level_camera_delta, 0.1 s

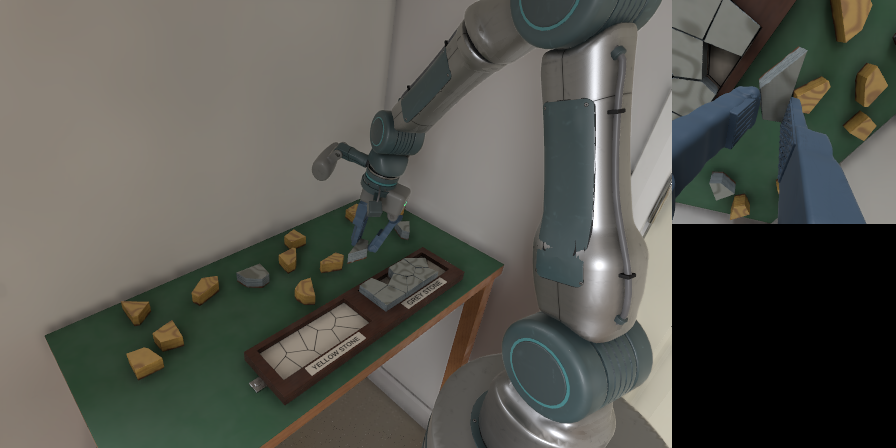R 76 541 760, -18 98 8, -89 -20 41, 23. Base. Camera 643, 3 55 83, 100 -5 0

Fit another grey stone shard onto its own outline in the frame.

R561505528501519499492 B500500500
